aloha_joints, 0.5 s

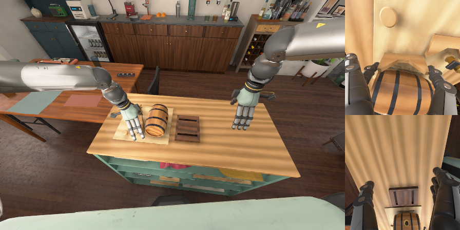R joints -37 135 32 116 -61 25 -22, 479 -322 174, 0 0 -100, -99 17 0, 126, tips 0 -75 145, 23 74 147, 0 74 147, -23 74 147. L joints 110 38 -125 105 -49 14 -19, 533 150 64, 2 -26 -96, 100 8 0, 105, tips 0 65 146, 23 -97 134, 0 -58 147, -23 -99 132. Torso joints 755. Base. Camera 132 -5 606, 64 -4 -77, -6 -100 0
[1.912, 0.664, -2.185, 1.827, -0.862, 0.253, -0.325, 0.83, 0.000, 0.065, 0.146, 0.023, -0.097, 0.134, 0.000, -0.058, 0.147, -0.023, -0.099, 0.132, -0.643, 2.357, 0.552, 2.019, -1.065, 0.430, -0.382, 1.00, 0.000, -0.075, 0.145, 0.023, 0.074, 0.147, 0.000, 0.074, 0.147, -0.023, 0.074, 0.147, 0.755, 0.000, 0.000, 0.000]

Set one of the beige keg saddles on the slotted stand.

[1.994, 0.720, -2.153, 1.921, -0.926, 0.280, -0.284, 0.71, 0.000, 0.045, 0.148, 0.023, -0.084, 0.142, 0.000, -0.031, 0.147, -0.023, -0.087, 0.140, -0.642, 2.356, 0.552, 2.020, -1.065, 0.430, -0.381, 1.00, 0.000, -0.075, 0.145, 0.023, 0.074, 0.147, 0.000, 0.074, 0.147, -0.023, 0.074, 0.147, 0.755, 0.000, 0.000, 0.000]
